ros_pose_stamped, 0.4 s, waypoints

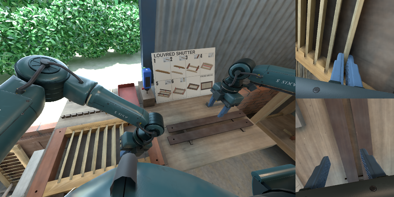R 399 -384 107, 0 0 -100, -100 -8 0, 60. L 293 57 27, -4 57 -82, 6 -82 -57, 6. Base. Head -9 43. Camera 111 -13 495, 72 -11 -68, -15 -99 0
right_pose: {position: {x: 0.3989, y: -0.3842, z: 0.1066}, orientation: {x: 0.734, y: -0.679, z: -0.003, w: 0.000}}
right_gripper: {position: 0.0596}
left_pose: {position: {x: 0.2926, y: 0.0569, z: 0.0275}, orientation: {x: -0.953, y: -0.037, z: 0.010, w: 0.300}}
left_gripper: {position: 0.0059}
base: {forward: 0.0000, left: 0.0000, turn_left: 0.000}
head: {pan: -0.152, tilt: 0.751}

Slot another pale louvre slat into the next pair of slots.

right_pose: {position: {x: 0.3979, y: -0.3839, z: 0.1066}, orientation: {x: 0.734, y: -0.679, z: -0.003, w: 0.001}}
left_pose: {position: {x: 0.2928, y: 0.0560, z: 0.0267}, orientation: {x: -0.953, y: -0.037, z: 0.011, w: 0.300}}
left_gripper: {position: 0.0159}
base: {forward: -0.0002, left: 0.0000, turn_left: 0.000}
